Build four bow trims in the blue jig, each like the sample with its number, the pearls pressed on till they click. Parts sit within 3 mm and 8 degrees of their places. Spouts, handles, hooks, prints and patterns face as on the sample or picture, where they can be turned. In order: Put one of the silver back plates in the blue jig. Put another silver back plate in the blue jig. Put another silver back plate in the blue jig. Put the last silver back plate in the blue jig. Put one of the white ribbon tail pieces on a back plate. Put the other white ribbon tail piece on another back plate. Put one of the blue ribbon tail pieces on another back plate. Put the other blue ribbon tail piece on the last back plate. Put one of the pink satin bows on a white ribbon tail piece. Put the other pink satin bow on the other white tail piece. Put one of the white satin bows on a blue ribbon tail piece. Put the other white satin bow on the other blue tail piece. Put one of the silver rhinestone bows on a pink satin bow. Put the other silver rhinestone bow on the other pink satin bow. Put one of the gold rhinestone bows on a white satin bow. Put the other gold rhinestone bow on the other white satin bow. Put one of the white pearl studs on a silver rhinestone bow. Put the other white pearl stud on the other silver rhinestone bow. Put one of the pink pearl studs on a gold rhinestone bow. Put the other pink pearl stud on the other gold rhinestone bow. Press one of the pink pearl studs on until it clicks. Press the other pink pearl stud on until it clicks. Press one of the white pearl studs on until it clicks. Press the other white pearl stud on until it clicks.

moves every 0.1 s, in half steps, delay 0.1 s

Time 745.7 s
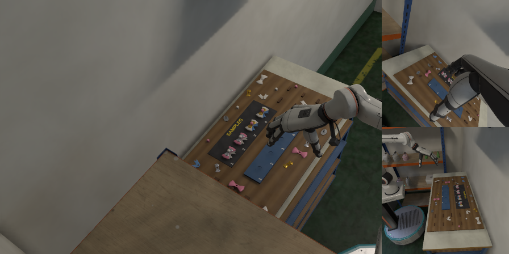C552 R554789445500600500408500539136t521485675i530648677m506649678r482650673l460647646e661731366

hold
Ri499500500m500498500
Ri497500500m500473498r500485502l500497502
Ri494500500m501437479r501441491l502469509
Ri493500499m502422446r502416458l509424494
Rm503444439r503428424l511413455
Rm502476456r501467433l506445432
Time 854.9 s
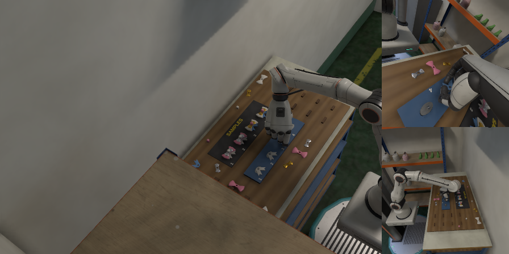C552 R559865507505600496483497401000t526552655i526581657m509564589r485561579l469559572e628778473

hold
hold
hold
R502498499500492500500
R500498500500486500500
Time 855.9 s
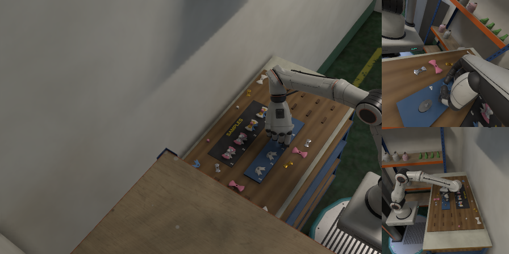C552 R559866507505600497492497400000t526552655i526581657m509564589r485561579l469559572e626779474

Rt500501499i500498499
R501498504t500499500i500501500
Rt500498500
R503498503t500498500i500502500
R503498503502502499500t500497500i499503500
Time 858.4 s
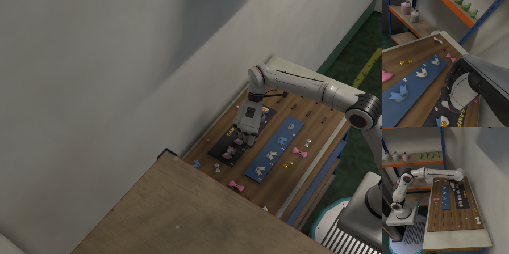C552 R524854501503600501454502411005t524547655i525587657m509561605r486557594l469555585e618783474

R397498479505534512500
R398498480505532512500
R397496479505532512500
R400498479505532512500
R398498477505534512500
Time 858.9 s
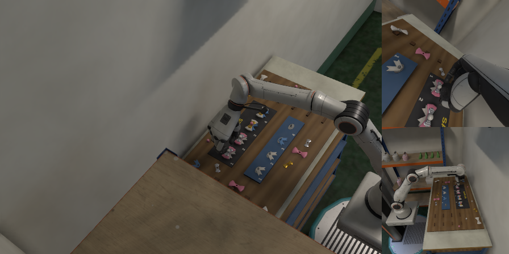C552 R495854495498600504429501429005t524547655i525587657m509561605r486557594l469555585e608788472

R400498479505534512500
R403502479503532513500
R407508481502530512500
R423522485502524512500
R444536489503520510500
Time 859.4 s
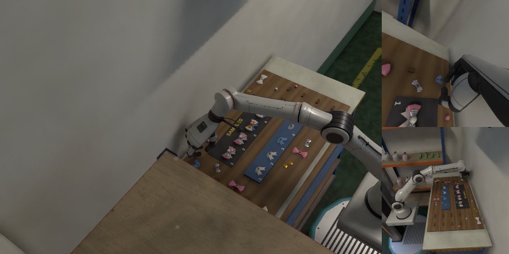C552 R469856490494600507412498453005t524547655i525587657m509561605r486557594l469555585e597797469

R471538496
R490536498501506504500
R500522503
hold
R503498500
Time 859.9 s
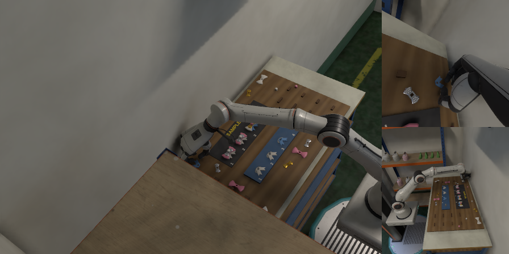C552 R462864489492599508408495460005t524547655i525587657m509561605r486557594l469555585e594800467

hold
R503498500
hold
hold
hold
R503496500
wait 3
R500504500
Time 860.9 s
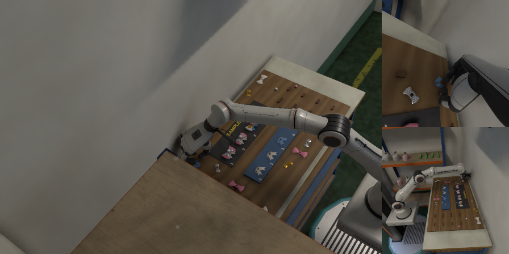C552 R463864489491599508408495460005t524547655i525587657m509561605r486557594l469555585e594799467

R496510498501502502500
R496510498
R502508499
R504508502
R503508500
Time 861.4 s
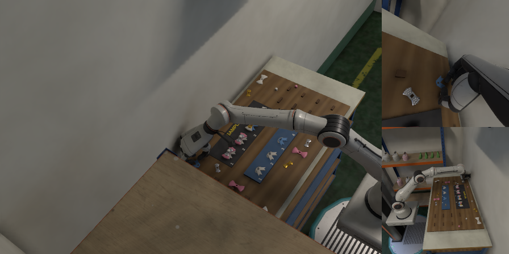C552 R462867488491599509408495461005t524547655i525587657m509561605r486557594l469555585e594799467

R503508500
R503508500
hold
hold
R503502497t500505500i500495500
R505500496
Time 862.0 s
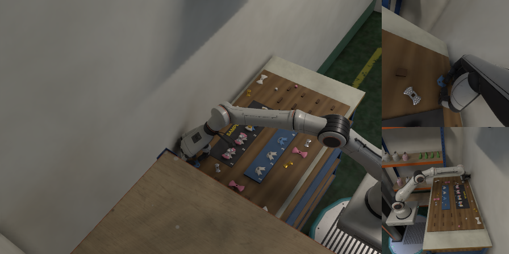C552 R462869488491599509408495461005t524547655i525587657m509561605r486557594l469555585e594799467

R505500496
Rt500503500i501495500
Ri501495500
Rt500498500i501495500
Rt500500498i500498498m500501500
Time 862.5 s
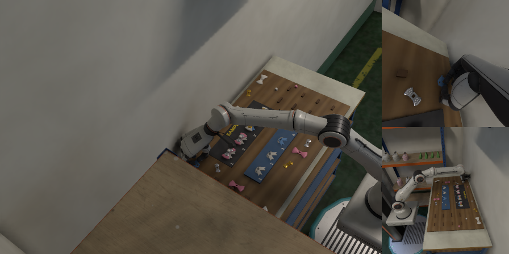C552 R462868488490599509408494461000t524552655i526582658m509561605r486557594l469555585e594799467

Rt501503497i501497497m500500497r500501497l501501497
Rt501507497i500496497m500499495r500500496l501501496
R503498500t501506498m500500495r500500496
R503492500m500500495r500500496l501501496
R503484500i501495498m500500495r500500496
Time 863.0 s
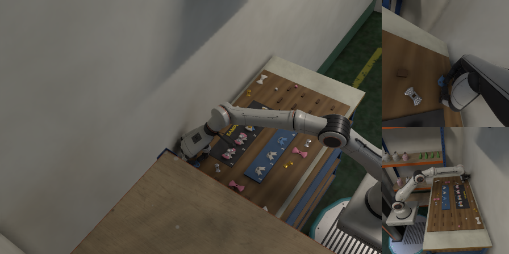C552 R462869488491599509408495461000t524551654i526582656m509561600r486557590l470556581e594799467

R503472500m500500496r500501496l501501497
R504464499500504500500m500500496r500501496l500501497
R513458503498514501500m500500496r500501496l500501497
R522456505496524501500
R530462509496532501500i501494497m500501496r500501496l500501497
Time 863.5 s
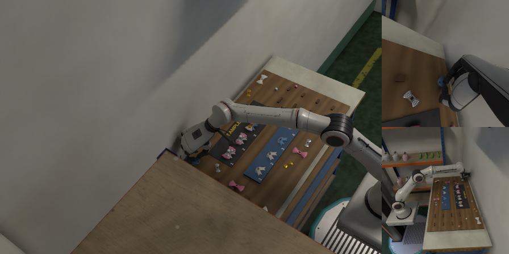C552 R463861488491599508405494468000t524552654i526582657m509561593r486558584l469558576e596797466

R536476509496534501500
R540484511496536501500
R541488513497534500500t501506497m500502498r499502499l500500499
R542492510497534500500
R542494510497536500500
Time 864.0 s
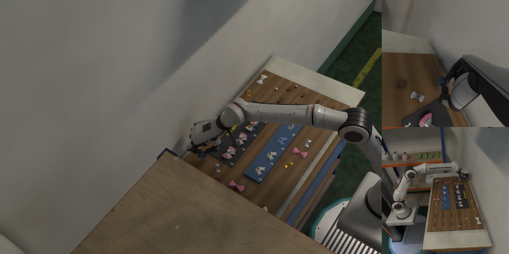C552 R473856491493600506400493501000t524551654i526582657m509564589r486559580l469559573e608785461

R543496511497536500500r500502499
R543498511499534498500
R543498511499534498500
R543496511497534497500
R543498511497536497500
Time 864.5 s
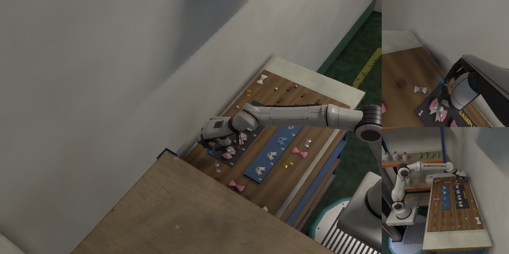C552 R484855494494600504406493534000t524551654i526582657m509564589r486561579l469559572e618778456

R544500513497536497500
R543498511497536497500
R543498511497536497500
R544498513497534497500
R543498514499534496500
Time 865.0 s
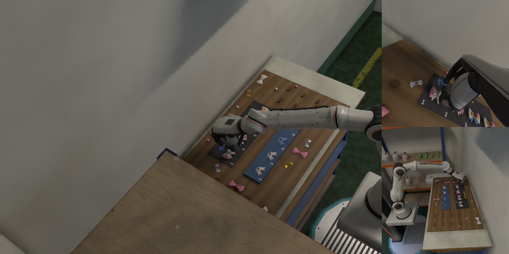C552 R496855497496600502423496564000t524551654i526582657m509564589r486561579l469559572e625774453

R541498513499536496500
R543498511499536496500
R544498513499536496500
R544498513499536496500
R544498513497536497500
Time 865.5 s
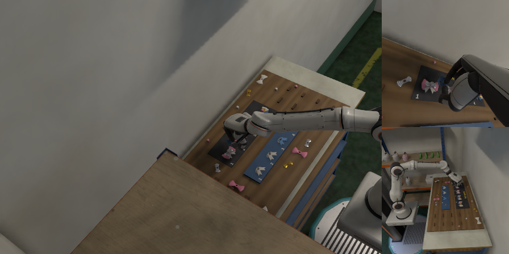C552 R507855501497600501449498586000t524551654i526582657m509564589r486561579l469559572e629773451

R541498513497536497500
R541500513498536494500
R543500511498536494500
R543498511499536496500
R544498513501536494500
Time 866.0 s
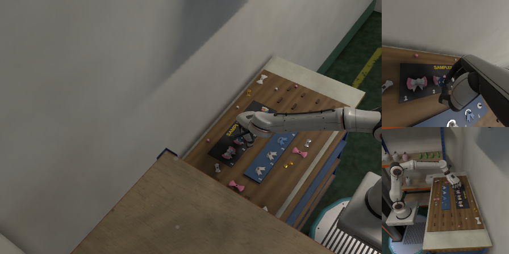C552 R518855504499600498481501598000t524551654i526582657m509564589r486561579l469559572e630772451

R543498514498536494500
R541498513498536494500
R541498513498536494500
R543500511498536494500
R544500513499534493500
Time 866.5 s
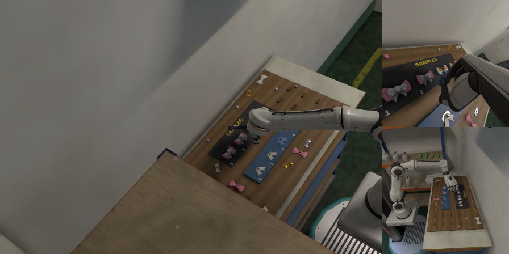C552 R530855507500600497515503599000t524551654i526582657m509564589r486561579l469559572e629773451

R544500513499536493500
R543500514498536494500
R543500511498536494500
R543498511498536494500
R541500513499536493500
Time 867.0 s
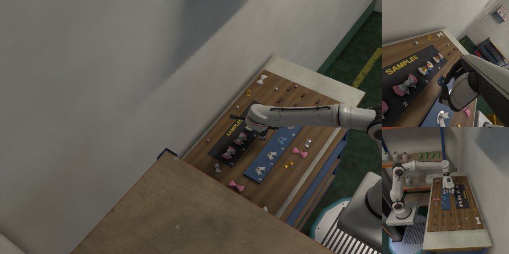C552 R541855511503600495547503588000t524551654i526582657m509564589r486561579l469559572e626774453

R543500514499536493500
R543500511498536494500
R543498511498536494500
R543500511499536493500
R544500513499536493500
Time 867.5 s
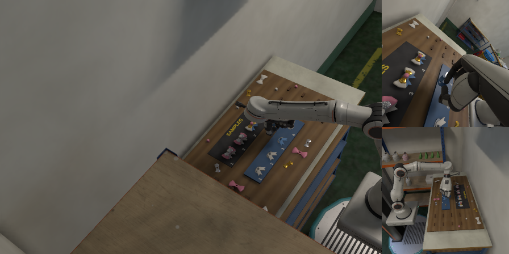C552 R552855514505600493574501567000t524551654i526582657m509564589r486561579l469559572e624775456

R544500513499536493500
R541500513499536493500
R541502513499536493500
R546506512499536493500
R546508512499532496500
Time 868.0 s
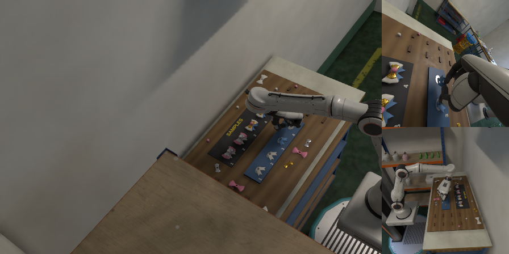C552 R564855517507599492592497538000t524551654i526582657m509564589r486561579l469559572e623776461

R536518509499524496500
R524524507499512496500
R513518503499504498500
hold
hold
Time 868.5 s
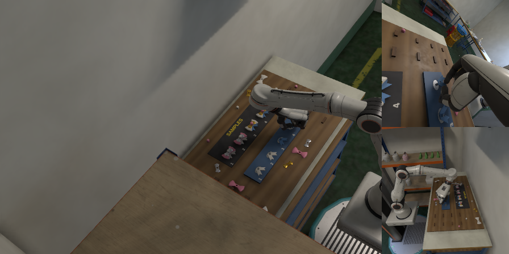C552 R570860519508599490597495524000t524551654i526582657m509564589r486561579l469559572e623777464

hold
hold
hold
R502500499
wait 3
R503500497498504504500
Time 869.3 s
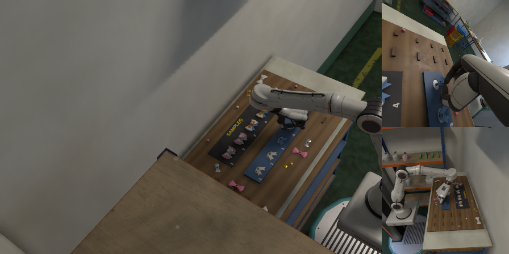C552 R570860519508599490597495524000t524551654i526582657m509564589r486561579l469559572e623777464

R503502497499506508500
R504504499498504507500
R502506499
R502508499
R502506499
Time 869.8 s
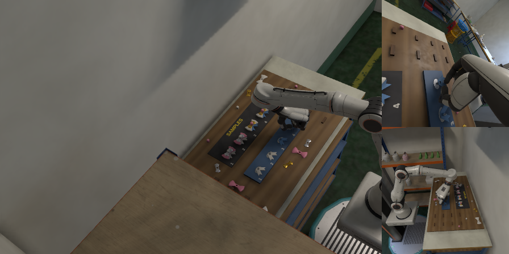C552 R570861519504599488598499522000t524551654i526582657m509564589r486561579l469559572e624776464

R503506500
R503506500
R503508500
R502508499
R502510499
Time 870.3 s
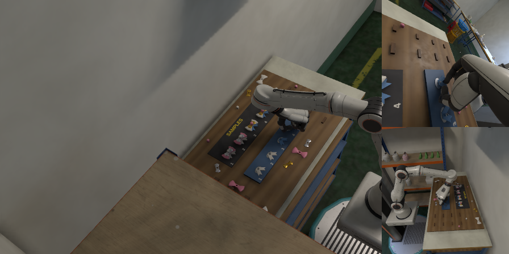C552 R570864519504599488598499522000t524551654i526582657m509564589r486561579l469559572e624777464

R503510500
R503506500
hold
hold
R502500499t501505498i501496498
Rt500502499i500499499
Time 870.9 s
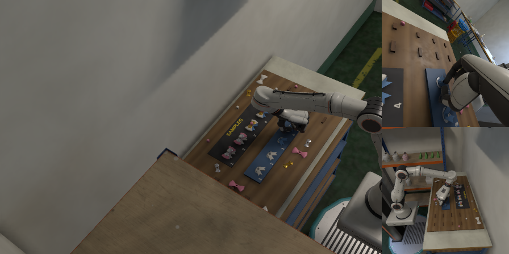C552 R570866519504599488598499522000t525551654i526582657m509564589r486561579l469559572e623777464

Rt500499500i500501500
Rt500498500
Rt500497500i500502500
R503494500t500496500i499504500m500498505r500499502l500499502
R503488500m500499508r500499506l501497507
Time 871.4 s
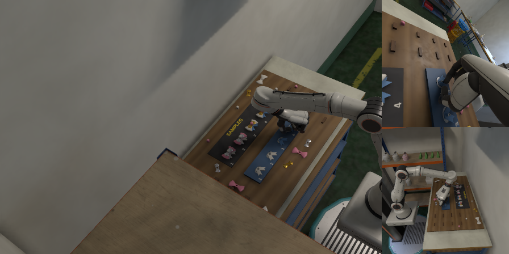C552 R570866519504599488598499522003t525549654i526583657m509564589r486561579l469559572e623777464

R503484500m500499508r500498505l501498505
R502480499m500500509r500497509l502497505
R503474497501498502500m500502505r500499505l501498504
R503468487501492502500m500500503r500501505l501498504
R504464476501486502500m500500503r500500503
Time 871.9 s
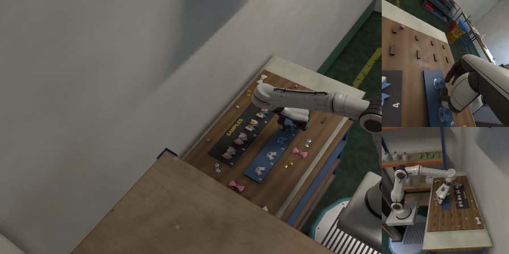C552 R570861518503599489597500523007t524547654i525587657m509563601r486558589l470555581e625776463

R505472462504478502500r500500503l501500502
R507480455505470503500r500499502
R508488450504468505500m500500502r500499502l500501502
R508492450504468505500
R506498451504468505500m499499502
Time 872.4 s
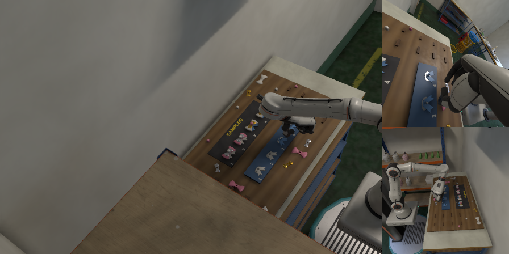C552 R572855507502600493589501546006t524547654i525587657m509562604r486558593l470555584e635771454

R505500449504468505500
R506506451505468503500
R507510452504468502500
R506522457504470502500
R504532463504474502500
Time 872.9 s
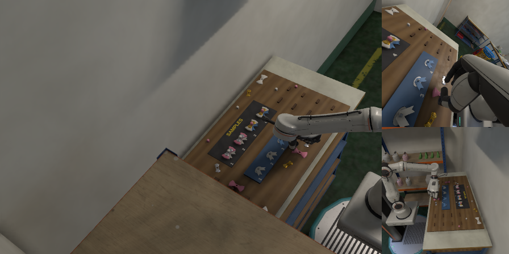C552 R573857494501600499570500571006t524547654i525587657m509562605r486557594l470555584e649768446

R504538476501482502500
R504534492500490503500
R502518499i501500500
R503504500
hold
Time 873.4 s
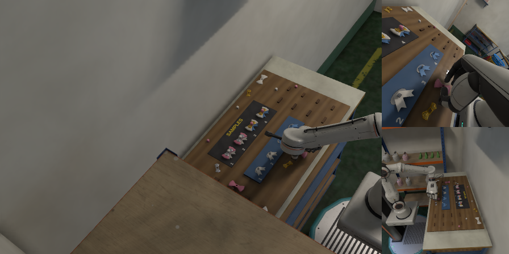C552 R573865490500600501561500579006t524547654i526587657m508562605r486557594l470555584e654767445

Ri499500500
R501500502
R503506503499500498500
R504512505
R504514505
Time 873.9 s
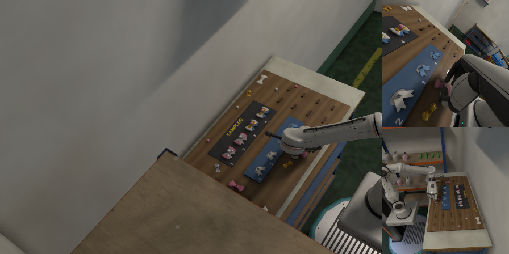C552 R574866491500600500561500579006t524547654i525587657m508562605r486557594l470555584e653767445

R504512502
R503508500
R502506499
hold
hold
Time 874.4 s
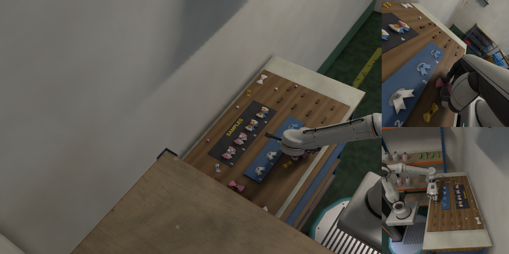C552 R574869491500600500561500579006t524547654i525587657m508562605r486557594l470555584e652767445

R501498502
Ri501500500
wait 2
Rt500505500i500495500
hold
Ri500495500
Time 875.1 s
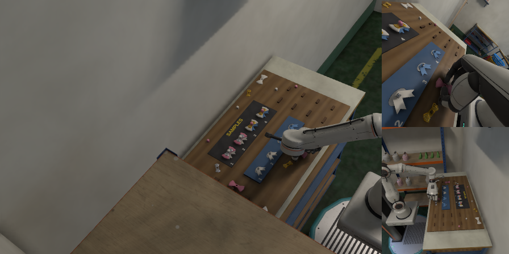C552 R574869491500600500561500579003t525549654i526585657m508562605r486557594l470555584e652767445

Rt500503501i500495500
Ri500495500
Rt500498500i500494500
Rt500500498i500498498
Rt501503497i501496497m500500496r500500496l501501497
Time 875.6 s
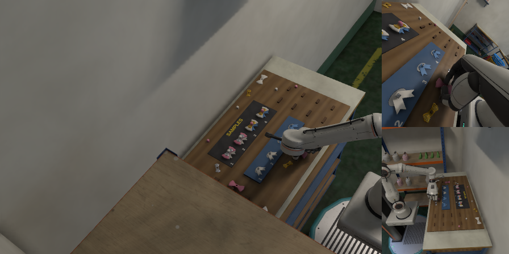C552 R574869491500600500561500579000t524550655i526579658m508561605r486557594l470555584e652767445

R500496500t501505497m501500495l501501496
R500488500t501506498r500500496
R501480502i500496498m500500495r500500496l501501496
R501476502m500500495r500500496
R499470498500494500500r500500496l501501497
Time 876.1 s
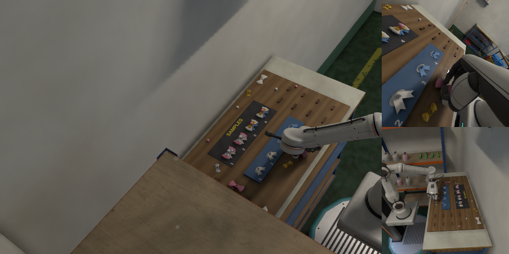C552 R574866491500600500561500579000t525551655i526580657m509561598r486557588l470556579e653767445

R491460495500484500500m500500496r500501496l500501497
R481458492500474500500m500500496r499501496l500501497
R474466490500468500500
R470478489500464500500m500501496r499501497l500501497
R465484485500464500500
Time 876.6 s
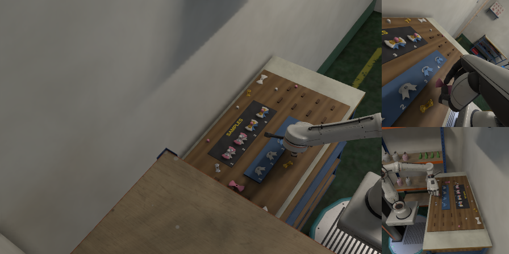C552 R569857489500600500543500590000t525551655i526580657m509561592r486558583l470558575e658767444

R462490485500464500500
R462494485498464501500t500505498m500502499r500502498l500501499
R463498486500464503500
R463498486500464503500
R463498484498464501500
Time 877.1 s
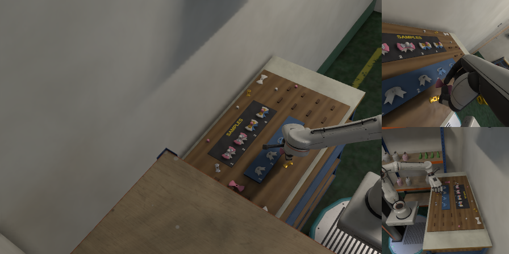C552 R558855485501600500510499600000t524551655i526580657m509564589r486560580l469560572e660767444

R463498484500464503500
R462500485500464503500
R462500485500464503500
R462500485498464501500
R463498486498464501500
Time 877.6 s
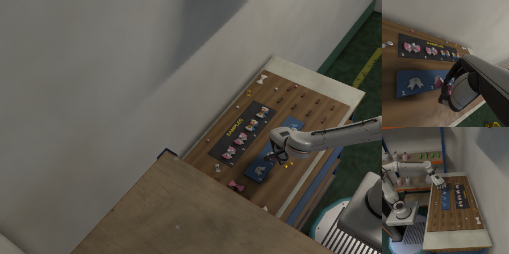C552 R548855480502600501475500597000t524551655i526580657m509564589r486560580l469560572e660767444

R463498486498464504500
R462498485498464504500
R463498486500464503500
R463500486500464503500
R462502485497466503500
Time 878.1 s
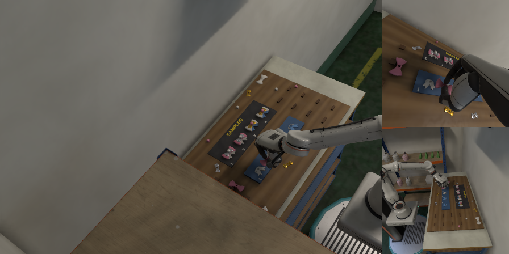C552 R537855476502600501444500583000t524551655i526580657m509564589r486560580l469560572e659767444

R459504485497466503500
R464512488500472503500
R475520492500482503500
R488522495
hold
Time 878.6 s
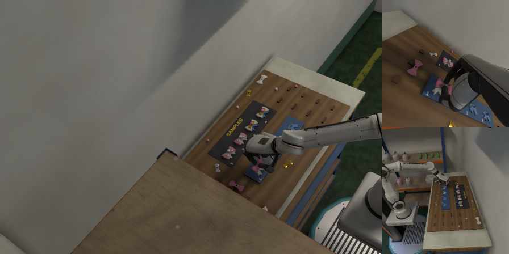C552 R527858473502600501425500566000t524551655i526580657m509564589r486560580l469560572e654767444

hold
R503498500498500501500
hold
R501498502
hold
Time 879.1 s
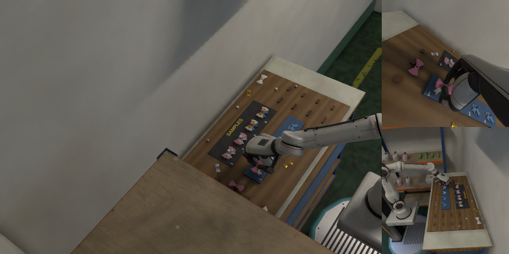C552 R527859472501600500425501566000t524551655i526580657m509564589r486560580l469560572e654767444

R504500502497500500500
R505502503490502500500
R505504503489504499500
R504506502
R503508500
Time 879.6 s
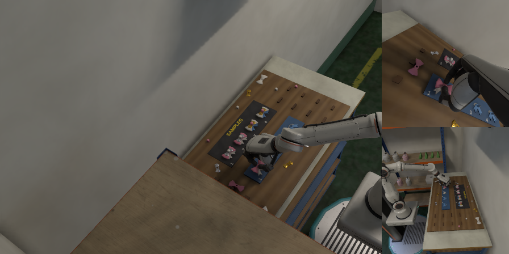C552 R528860472502600494426505567000t524551655i526580657m509564589r486560580l469560572e654767445

R501508502
R501508502
R503506500
R503508500
R503512500
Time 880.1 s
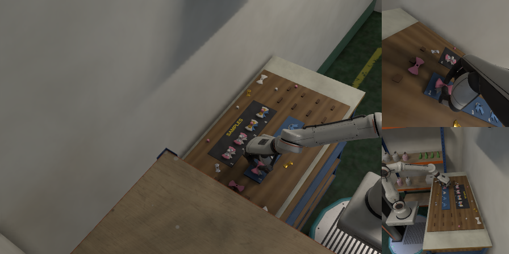C552 R528862472502600495426505567000t524551655i526580657m509564589r486560580l469560572e653767445

R501510502
R501504502
hold
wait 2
Rt500503499i500498499
R502500499t501500500i500499500
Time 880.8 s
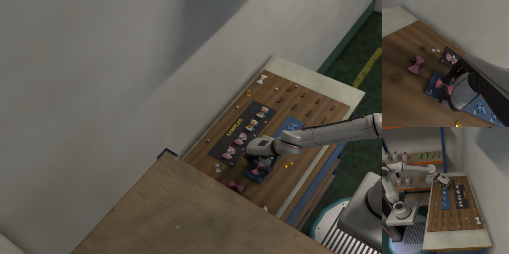C552 R528864473502600495426505567000t524551655i526580657m509564589r486560580l469560572e652767445

Rt500499500i500501500
Rt500498500i500502500
R501496502t500497500i500503500
R501494502t500496500i499506500m500498506r500497504l500500503
R501490502t500498500m500499508r500497509l501497507
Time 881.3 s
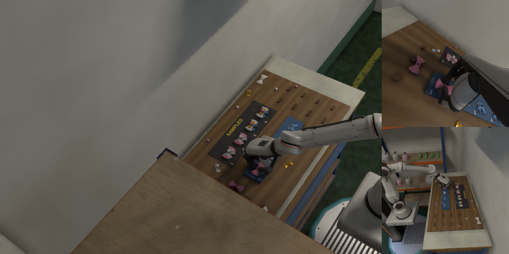C552 R528864472502600495426505567003t524548655i526582657m509564589r486560580l469560572e652767445

R503484500m500499508r500497509l502495506
R503476500m500500505r500499504l501497507
R500474500498504501500r500500503l500501504
R492472494498514501500m500500503r500500503l500501504
R485472489498524501500m500500503
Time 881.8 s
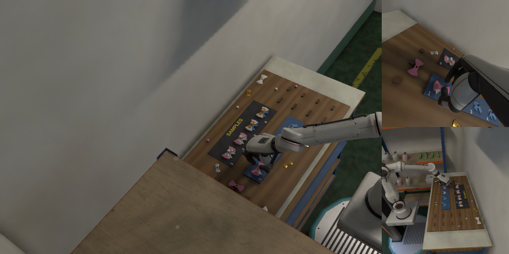C552 R527859472501600494428505569006t524547655i525587657m509562599r486557589l469556582e653767445

R481480487497530500500m500500503r500500503
R483490486496534501500m499500503l501499501
R484494487496534501500m499500503r500501502
R485494489497534500500m500500503
R484496487496532498500
